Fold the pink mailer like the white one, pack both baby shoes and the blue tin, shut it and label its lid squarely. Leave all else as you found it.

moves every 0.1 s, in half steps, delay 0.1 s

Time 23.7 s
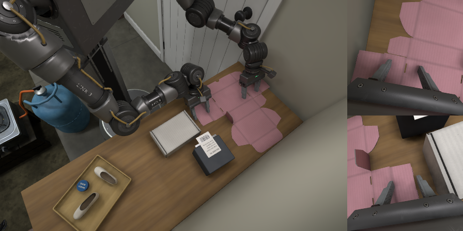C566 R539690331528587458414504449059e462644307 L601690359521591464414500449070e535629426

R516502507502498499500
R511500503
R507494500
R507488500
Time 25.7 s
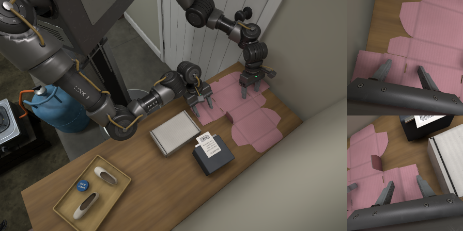C566 R543682333542585467416522450059e461644303 L601690359521591464414500449070e535629426

R553488529
R554508528500500500481
R548526525
R540534520
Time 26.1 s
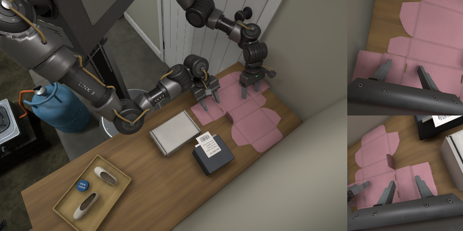C566 R552680339543584467416523450040e468641310 L601690359521591464414500449070e535630426

R528538516
R517528509499500503500
R488492491497500511500
R466452479493500519509
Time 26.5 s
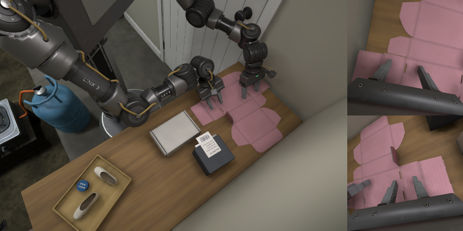C566 R556686341541585467416521450040e470641314 L601690359521591464414500449070e535630426

R473430479495498522500
R507432489499498522526
R554468493502500522500
R584508491501500525500
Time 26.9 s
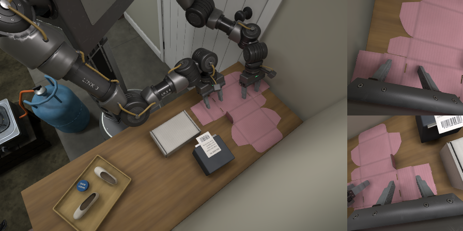C566 R553673338530589465415509449069e474638318 L601690359521591464414500449070e535629426

R566522493500500519500
R528512497
hold
hold
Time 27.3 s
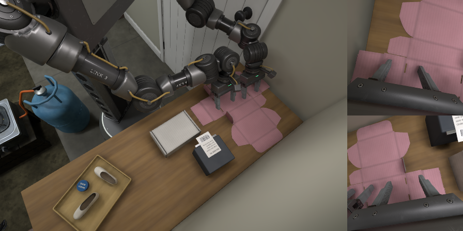C566 R563675337521591465414500449070e482633324 L601690359521591464414500449070e535629426

hold
hold
R504502500
R508504498
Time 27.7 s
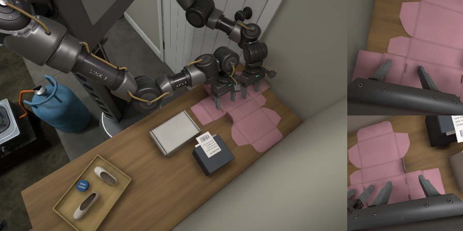C566 R563675337521591465414500449070e482633324 L601690359521591464414500449070e535630426

hold
R505504497
hold
hold
hold
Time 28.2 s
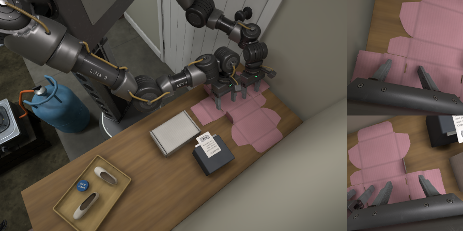C566 R564675337521591465414501449070e482633324 L601690359521591464414500449070e535630426

R472496489499500498497
R439490481495500496490
R412492474493498492500
R406498473490498492500
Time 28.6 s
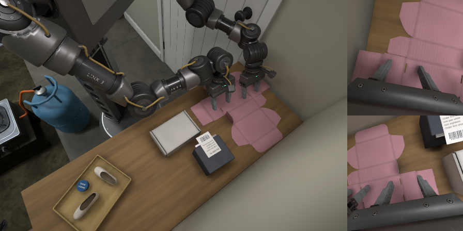C566 R554673334524590463414502449060e474638317 L601690359521591464414500449070e535629426

R414514475491500494500e433536443
R431530479495500496500e440528455
R459560487496500498500e457518472
R485582495
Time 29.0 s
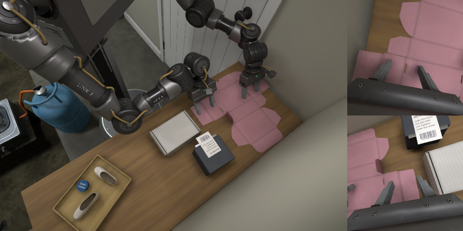C566 R539679330529587459415504448060e462644307 L601690359521591464414500449070e535629426

R503582501
R508562502
R508532502
R505514501
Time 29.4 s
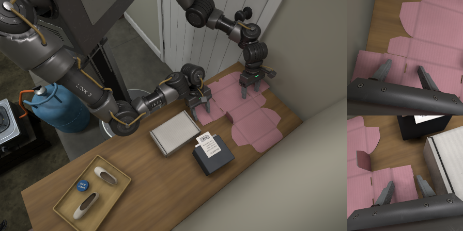C566 R540690330528586458415503448060e462644307 L601690359521591464414500449070e535629426

hold
hold
R510506505503500501500
R516504511
R516504511
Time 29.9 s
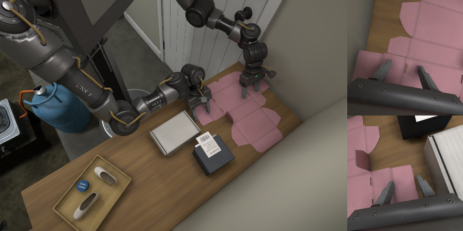C566 R540690331528587459414503448060e463644308 L601690359521591464414500449070e535629426

R511502507
R509496504
R509490504
R509480504
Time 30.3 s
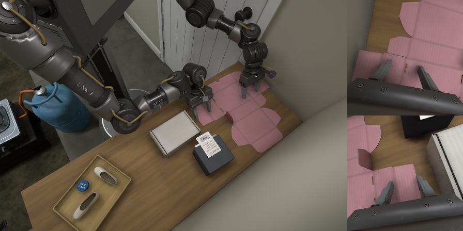C566 R541690331528587459414503448061e463644309 L601690359521591464414500449070e535629426

R512474504
R517466509
R521466511
R505492501502500496500
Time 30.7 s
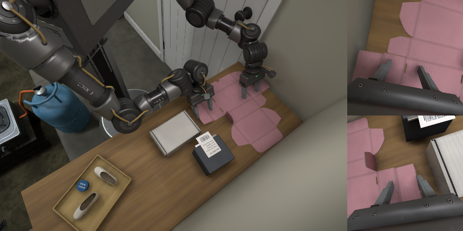C566 R542685332527587459414502448061e465643310 L601690359521591464414500449070e535629426

R488522491505500492500
R482540485505500490500
R493536492505500490500
R505524501
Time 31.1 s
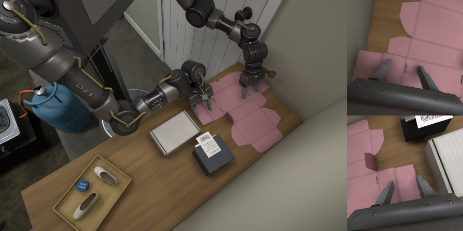C566 R540688331532586461415508449060e461645305 L601690359521591464414500449070e535629426

R513510506503500498500
R515490505504500495500
R511478503506500491500
R516464507510500485500
